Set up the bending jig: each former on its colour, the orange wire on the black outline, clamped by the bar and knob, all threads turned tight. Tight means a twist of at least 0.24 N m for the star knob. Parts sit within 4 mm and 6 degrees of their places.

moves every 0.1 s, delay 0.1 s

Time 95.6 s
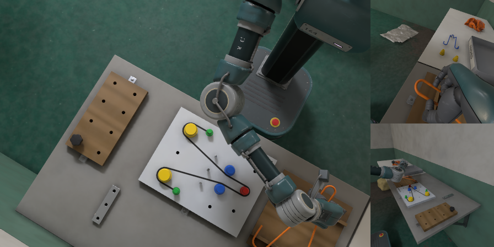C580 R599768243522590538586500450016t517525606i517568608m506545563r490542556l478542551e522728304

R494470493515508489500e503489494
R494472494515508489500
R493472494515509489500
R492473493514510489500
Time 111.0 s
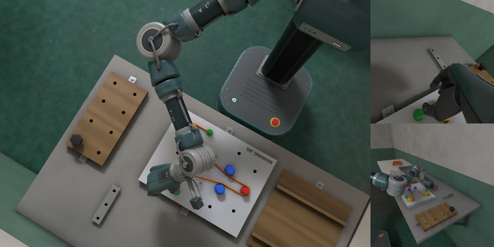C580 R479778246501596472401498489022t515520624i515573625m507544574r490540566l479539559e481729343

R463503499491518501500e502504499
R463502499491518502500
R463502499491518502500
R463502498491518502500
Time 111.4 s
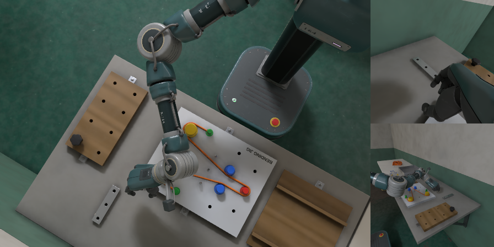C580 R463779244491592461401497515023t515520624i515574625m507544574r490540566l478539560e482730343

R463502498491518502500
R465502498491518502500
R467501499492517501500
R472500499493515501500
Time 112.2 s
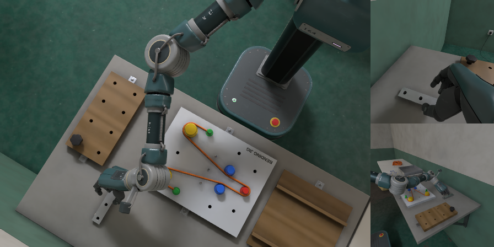C580 R441780242474584452413501549023t515520624i515574625m507544574r490540566l478539560e487732336

R502499501
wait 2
Re506509497
R502499500e511517497
Re515523497
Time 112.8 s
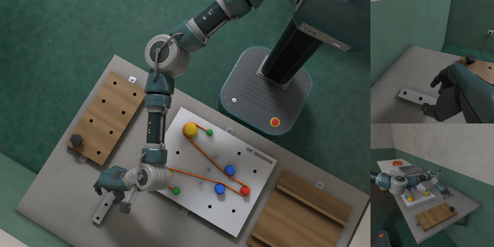C580 R441780242474584452413501549023t515520624i515574625m507544574r490540566l478539560e489735336

Re515521496
R502500501501500501500e516520496
Re517518494
R502500500e519518494
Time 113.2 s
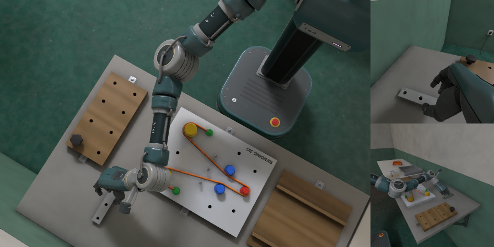C580 R441780242474584452413501549023t515520624i515574625m507544574r490540566l478539560e495744335

Re520516493
R502500500e520515492
Re521514491
R502499500e522512490
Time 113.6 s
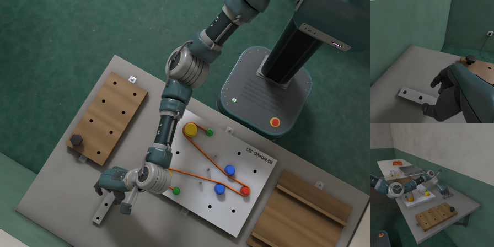C580 R441780242474584452413501549023t515520624i515574625m507544574r490540566l478539560e503750332

R503499500e523510489
Re521508489
hold
R501499500
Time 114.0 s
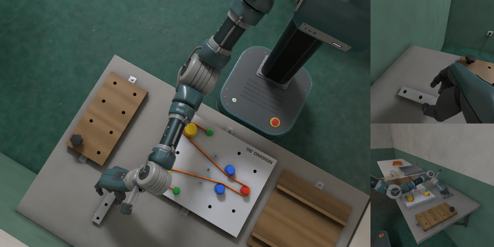C580 R441780242474584452413501549023t515520624i515574625m507544574r490540566l478539560e510754329

hold
hold
hold
R498507496
R494515492
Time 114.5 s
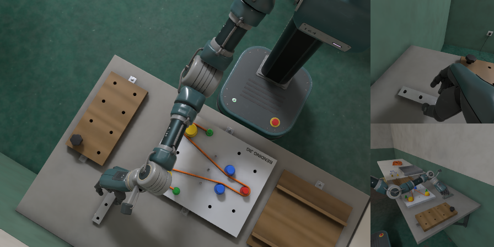C580 R441781241473584452413501550023t515520624i515574625m507544574r490540566l478539560e510753328

R493521489
R494520490
R496516493
R498511497
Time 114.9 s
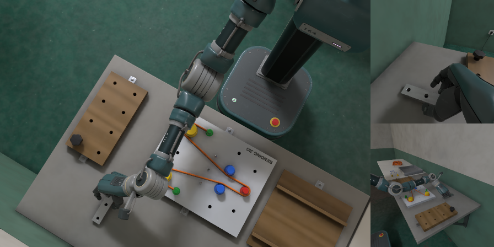C580 R438788237473584452413501550023t515520624i515574625m507544574r490540566l478539560e510748323

hold
R502501500
hold
Rt499499500
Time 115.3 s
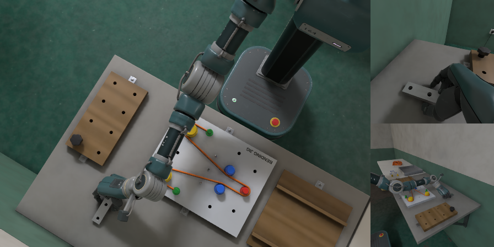C580 R437790236473584452413501550022t516521624i515574625m507544574r490540566l478539560e510748323

hold
Rt499505500i500495500
Rt499504500
Rt499504500
Rt499504500i500495500
R500500501t499504500
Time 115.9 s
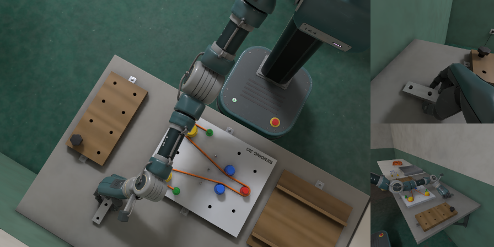C580 R437790236473584452413501550017t516524624i515569625m507544574r490540566l478539560e510748322

Rt499505500i500501500
R501500501t499505500i500501500
Rt499505500
Rt499503499i500497499
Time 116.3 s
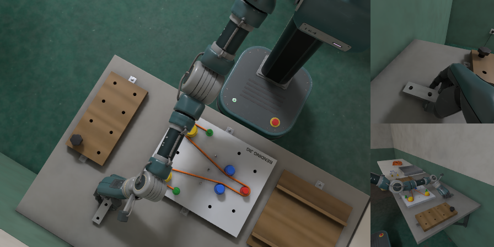C580 R437790236473584452413501550014t516527625i515569625m507544574r490540566l478539560e510747322

Rt500510497i501489498m500500498r500500498l501500498
Rt501517494i503482495m500500497r500500497
Rt501520493i503481494m500500497l501500497
Rm500500497r500500497
Rm500500497r500500497l501500497
Rt500517495i502484495m500500497r500500497
Rt500519494i502482494m500500497r500500497l500500498
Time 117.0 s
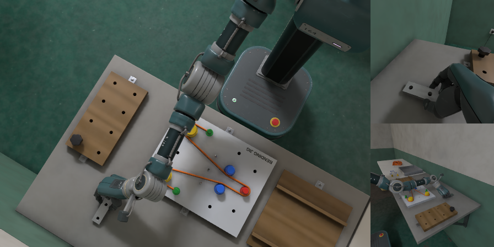C580 R437791236473584452413501550011t516529624i515566625m507544569r490540561l479539555e510747322

Rm500500497r500501497l500500498
Rm500500497l500501498
Rm500500497r500501498l500501498
hold
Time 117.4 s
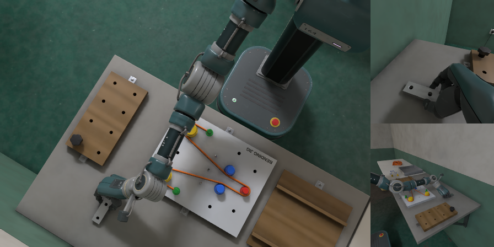C580 R437791236473584452413501550011t516529624i515566625m507544565r490541558l479540553e510747322

R501496501m500501498r500501498l500501499
R501491501
R501482501t501517495i503485496r500501499l500501499
R502472500t502519495i503483495r499502499
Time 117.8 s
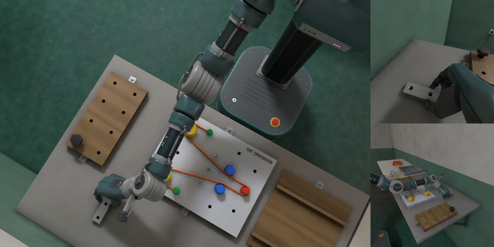C580 R437788237473584452413501550011t515529624i515566625m507545563r490542556l478541551e510748323

R507466501t502520494i503482494
R516462505t503519494i503481494
R529468510
R542479515e509523517
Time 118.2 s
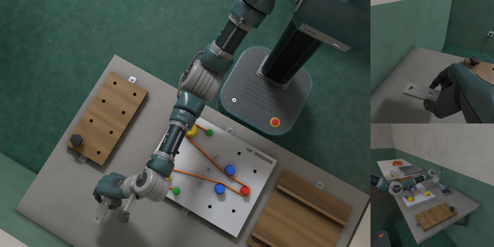C580 R443775239473584452413501550011t515529624i516567625m507545563r490543556l478542551e511752326

R552490517e504523523
R556495518e502520524
R557497518e508519520
R557497518e515520515
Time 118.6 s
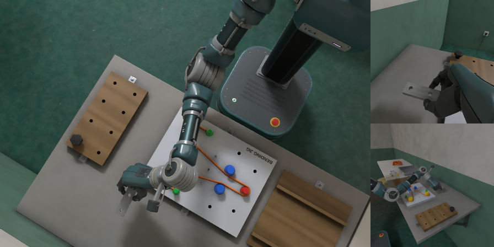C580 R464772246473584452413501550011t515529624i516567625m507545563r490543556l478542551e514761335

R557496518e519519512
R557497518e520517511
R557498518e521515510
R557499518e522515509
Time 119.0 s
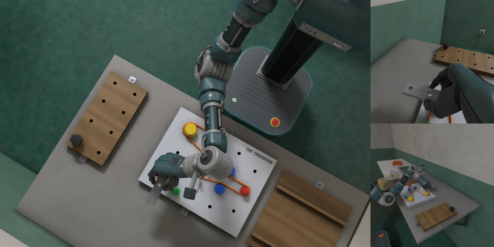C580 R488772255474584452413501550011t515529624i516567625m507545563r489543556l478542551e522768340

R554499517e522513507
R551499516
R545500514e528511505
R540500512t504519494i502481494e537512505
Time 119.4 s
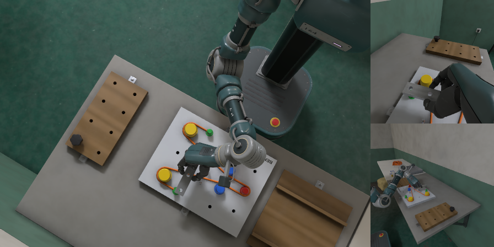C580 R505772261474584452413501550011t515529624i516567625m507545563r489543556l478542551e531773343

R534502510e536511505
R527505509e526508506
R517508506e512505506
R508510503e501502506
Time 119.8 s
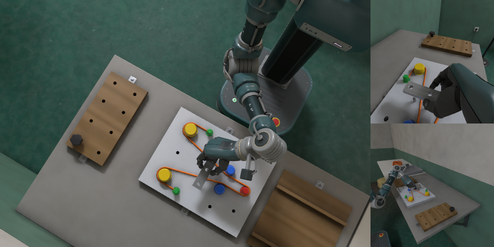C580 R516774264474584452413501550011t517529624i515566625m507545563r489543556l478542551e542777346

R503508501e496501504
Re496500502
R501500500
hold
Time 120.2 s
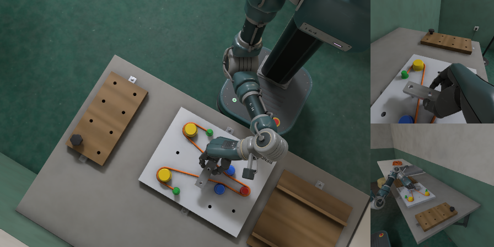C580 R516776264474584452413501550011t517529624i515566625m507545563r489543556l478542551e541777347

hold
hold
R502500501501499500500
R502501500502499501500
R502503500502499501500
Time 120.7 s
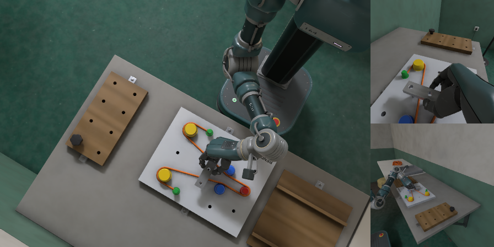C580 R516777264474584453413500549011t517529624i515566625m507545563r489543556l478542551e541777347

R502503500502499501500
R502504500
R501504500
R501505501
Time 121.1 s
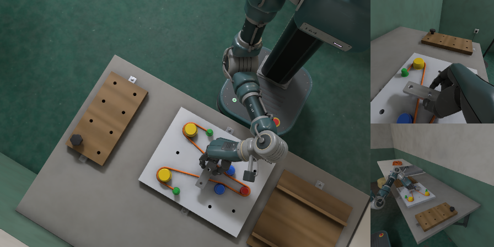C580 R517779264474585454413499548011t517529624i515566625m507545563r489543556l478542551e541777347

R501505501
R502505501
R502504500
R502504500
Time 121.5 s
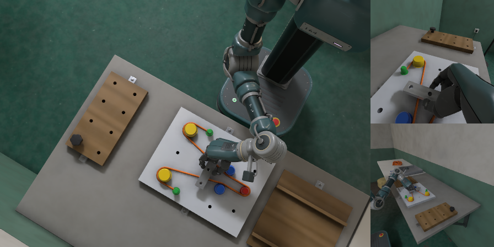C580 R517781264474585455413499549011t517529624i515566625m507545563r489543556l478542551e541778349

R501505500
R501505501
R501505501t501519494
R501504501
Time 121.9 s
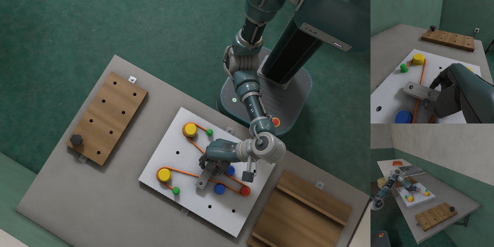C580 R517784264474585454413499548011t517529624i515566625m507545563r490543556l478542551e542778350

R501504501
R502502500
R502501500
R501499500
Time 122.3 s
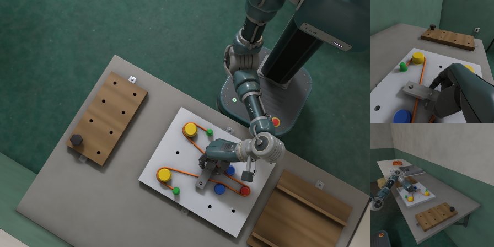C580 R517785264474585454413499549011t517529624i515566625m507545563r489543556l478542551e542778350

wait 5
R502500500t501516495i503484495
Rt500507498i501493498
Rt500499500i499500500
Ri500501500
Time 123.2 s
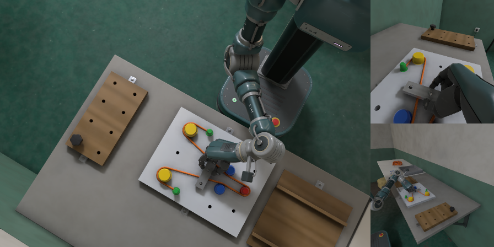C580 R517785264474585454413499549012t517529624i515568625m507545563r489543556l478542551e542778350

Rt500498500i500501500
Rt500498500i500502500
Rt500495500i500504500m500500501
Rt499494500i500505500m500499505r500499502l500499501
